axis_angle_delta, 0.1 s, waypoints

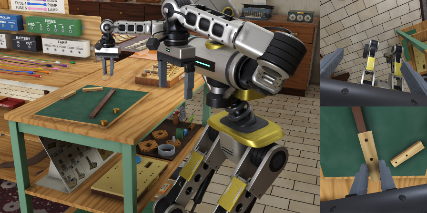R 161 -626 870, 3 4 -100, 75 -66 0, 21. L 333 161 1040, 0 0 -100, 0 -100 0, 110. Base. Camera 916 1003 1371, -50 -79 -35, -84 54 1

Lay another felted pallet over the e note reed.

right position: -9.0 -2.7 0.0; rotation: 0.01 0.01 -1.00 28.0; gripper: 0.0
left position: 0.1 -0.1 0.0
base: 0.0 0.0 0.0
